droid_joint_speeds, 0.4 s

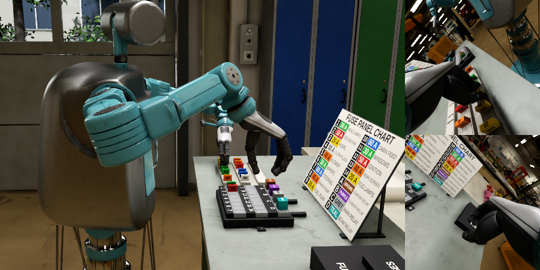R joints 119 83 -94 133 -104 77 -129, 417 -327 245, 0 0 -100, 100 1 0, 27, tips 15 26 124, 21 68 126, 4 68 125. L joints 49 76 -57 89 128 -72 -93, 395 368 48, 1 -17 -99, -1 99 -17, 12, tips 15 -34 125, 21 -61 126, 4 -60 126. Torso joints 318. Base. Camera 219 -1284 559, 6 97 -24, 100 -6 1

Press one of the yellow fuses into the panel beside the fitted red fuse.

[0.00, 0.00, 0.00, 0.00, 0.00, 0.00, 0.00, 0.72, 0.000, 0.000, 0.000, 0.000, 0.000, 0.000, 0.000, 0.000, 0.000, -0.02, -0.02, -0.01, -0.03, -0.01, 0.01, -0.03, 1.00, 0.003, -0.019, -0.007, 0.000, 0.016, -0.005, 0.000, 0.009, -0.005, 0.000, 0.000, 0.000, 0.000]
